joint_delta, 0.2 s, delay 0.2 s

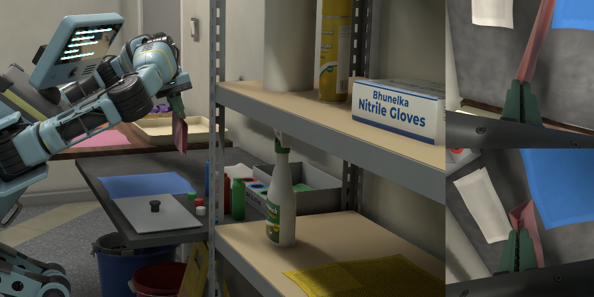R joints 154 14 -80 82 97 -102 159, 565 -29 203, 28 1 -96, -96 -1 -28, 3. L joints 154 33 -81 93 -82 103 152, 566 163 201, 27 1 -96, -96 0 -27, 3. Torso joints 201. Base. Camera 307 -2104 576, 18 96 -22, 98 -18 1

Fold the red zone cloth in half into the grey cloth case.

R501500500501500499502497 L501501500505497500502497 B598461426
